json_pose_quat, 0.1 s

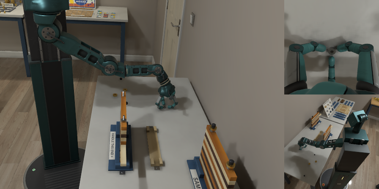R 253 586 0, 0 0 -100, -66 -75 0, 34, tips 0 -26 136, 22 12 137, -22 13 136. Base. Camera 1436 -112 864, -79 36 -50, 39 92 6
{"arm": {"position": [0.253, 0.586, 0.000], "rotation": [0.001, 0.935, -0.355, -0.002], "gripper": 0.034, "thumb": [0.000, -0.026, 0.136], "index": [0.022, 0.012, 0.137], "middle": [-0.022, 0.013, 0.136]}, "base": [0.000, 0.000, 0.000]}

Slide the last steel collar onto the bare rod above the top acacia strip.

{"arm": {"position": [0.253, 0.586, -0.004], "rotation": [0.000, 0.935, -0.355, -0.002], "index": [0.022, 0.013, 0.137], "middle": [-0.022, 0.012, 0.136]}}
